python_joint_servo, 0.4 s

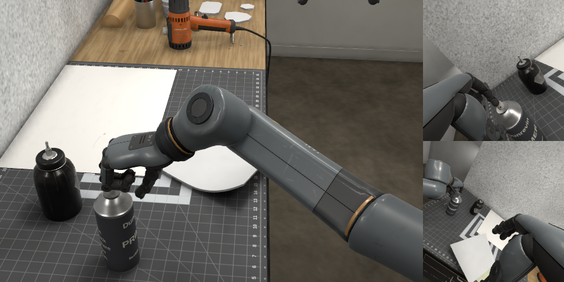R joints -31 128 72 78 -70 91 -161, 475 -281 1297, 0 0 -100, 100 0 0, 96, tips 17 -13 122, 29 106 124, 6 107 125, -18 107 121. L joints 98 19 -79 47 60 -58 59, 807 -34 1059, 23 -3 -97, -97 -1 -23, 19, tips 17 -23 124, 26 -72 125, 6 -44 75, -13 -40 67. Torso joints 568. Camera 621 533 1587, 7 -80 -60, -100 -9 0
right.servo_j([-0.548, 2.230, 1.256, 1.366, -1.218, 1.580, -2.813])
right.gripper.move(0.096)
right.move_thumb(0.017, -0.013, 0.122)
right.move_index(0.029, 0.106, 0.124)
right.move_middle(0.006, 0.107, 0.125)
right.move_ring(-0.018, 0.107, 0.121)
left.servo_j([1.703, 0.336, -1.372, 0.821, 1.043, -1.018, 1.034])
left.gripper.move(0.019)
left.move_thumb(0.017, -0.023, 0.124)
left.move_index(0.026, -0.072, 0.125)
left.move_middle(0.006, -0.044, 0.075)
left.move_ring(-0.013, -0.040, 0.067)
torso.move(0.568)

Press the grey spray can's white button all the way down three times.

right.servo_j([-0.545, 2.232, 1.257, 1.365, -1.218, 1.584, -2.812])
left.servo_j([1.738, 0.292, -1.349, 0.727, 1.097, -1.048, 0.954])
left.gripper.move(0.017)
left.move_index(0.026, -0.068, 0.125)
left.move_middle(0.006, -0.043, 0.075)
